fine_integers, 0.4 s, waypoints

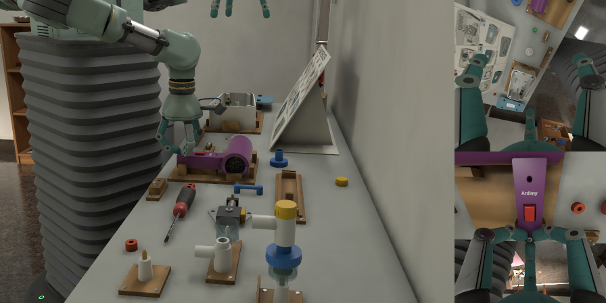R 475 -28 54, -3 2 -100, 15 -99 -2, 11, tips 0 -14 132, 12 6 132, -12 7 132. L 382 244 373, 0 0 -100, 0 -100 0, 142, tips 0 82 147, 71 -41 147, -71 -41 147. Base. Camera 1286 -687 396, -67 67 -31, 70 71 1
47536,-2822,5440,-31125,-2429,517,1141,0,-1386,13211,1198,597,13204,-1217,666,13194,38198,24448,37290,31400,3,-34,14210,0,8202,14656,7110,-4104,14653,-7110,-4102,14653,0,0,0

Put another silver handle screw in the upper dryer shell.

47581,-2793,5718,-31123,-2431,512,1233,0,-1387,13204,1279,640,13218,-1224,665,13200,38201,24432,37295,31409,4,-16,14210,0,8202,14656,7110,-4104,14653,-7110,-4102,14653,-1,13,-1
